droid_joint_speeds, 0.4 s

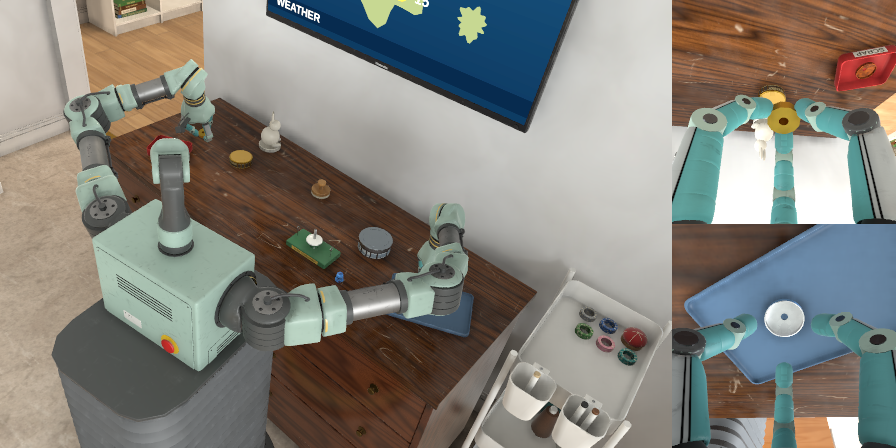R joints 96 46 -102 72 -115 99 -56, 587 -368 69, 1 -1 -100, -63 -78 0, 55, tips 0 -36 147, 31 18 147, -31 18 147. L joints 105 60 -87 95 -137 114 124, 559 418 226, 34 14 -93, -61 79 -10, 24, tips 0 20 147, 18 -10 146, -17 -10 147. Torso joints 251. Base. Camera -579 -641 1216, 68 34 -65, 53 -84 12

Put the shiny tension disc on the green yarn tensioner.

[-0.01, 0.00, 0.00, -0.01, 0.01, -0.01, 0.00, 0.61, 0.000, 0.000, 0.000, 0.000, 0.000, 0.000, 0.000, 0.000, 0.000, 0.00, 0.00, 0.00, 0.00, 0.00, 0.00, 0.00, 0.94, 0.000, 0.000, 0.000, 0.000, 0.000, 0.000, 0.000, 0.000, 0.000, 0.000, 0.000, 0.000, 0.000]
